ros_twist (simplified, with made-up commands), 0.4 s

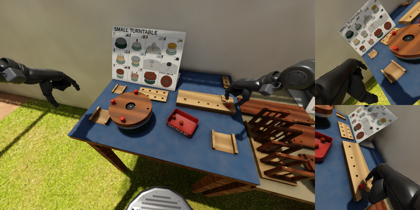R 542 -286 77, 0 0 -100, 82 57 0, 18, tips 15 23 124, 16 70 125, 6 43 74, -10 40 66, -22 39 60. L 442 397 153, 0 0 -100, -95 30 0, 56, tips 15 2 124, 15 -95 125, 6 -44 74, -10 -40 66, -21 -39 60. Base. Head 6 40. Camera 154 9 466, 65 8 -76, 10 -100 -2

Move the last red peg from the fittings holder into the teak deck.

right_twist: {linear: {x: -0.001, y: 0.004, z: 0.000}, angular: {x: 0.00, y: 0.00, z: 0.00}}
right_gripper: {position: 0.019}
right_thumb: {thumb_x: 0.000, thumb_y: 0.000, thumb_z: 0.000}
right_index: {index_x: 0.000, index_y: 0.000, index_z: 0.000}
right_middle: {middle_x: 0.000, middle_y: 0.000, middle_z: 0.000}
right_ring: {ring_x: 0.000, ring_y: 0.000, ring_z: 0.000}
right_little: {little_x: 0.000, little_y: 0.000, little_z: 0.000}
left_twist: {linear: {x: 0.000, y: 0.000, z: 0.000}, angular: {x: 0.00, y: 0.00, z: 0.00}}
left_gripper: {position: 0.056}
left_thumb: {thumb_x: 0.000, thumb_y: 0.000, thumb_z: 0.000}
left_index: {index_x: 0.000, index_y: 0.000, index_z: 0.000}
left_middle: {middle_x: 0.000, middle_y: 0.000, middle_z: 0.000}
left_ring: {ring_x: 0.000, ring_y: 0.000, ring_z: 0.000}
left_little: {little_x: 0.000, little_y: 0.000, little_z: 0.000}
cmd_vel: {linear: {x: 0.000, y: 0.000}, angular: {z: 0.000}}
head: {pan: 0.00, tilt: 0.00}
